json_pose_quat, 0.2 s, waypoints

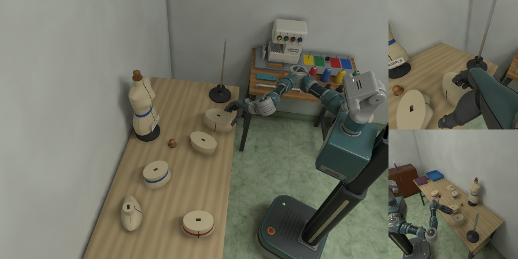R 565 12 997, 40 43 -81, 72 -69 -1, 84, tips 15 -3 125, 21 97 126, 4 96 125, -13 95 122, -28 99 105. Base. Camera 187 955 2113, 34 -53 -78, -84 -54 0
{"arm": {"position": [0.565, 0.012, 0.997], "rotation": [0.124, -0.877, -0.370, -0.280], "gripper": 0.084, "thumb": [0.015, -0.003, 0.125], "index": [0.021, 0.097, 0.126], "middle": [0.004, 0.096, 0.125], "ring": [-0.013, 0.095, 0.122], "little": [-0.028, 0.099, 0.105]}, "base": [0.000, 0.000, 0.000]}

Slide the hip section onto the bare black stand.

{"arm": {"position": [0.599, -0.018, 0.961], "rotation": [0.086, -0.918, -0.254, -0.292], "gripper": 0.096, "thumb": [0.015, -0.020, 0.119], "index": [0.021, 0.113, 0.120], "middle": [0.004, 0.113, 0.121], "ring": [-0.013, 0.114, 0.117], "little": [-0.028, 0.111, 0.097]}}
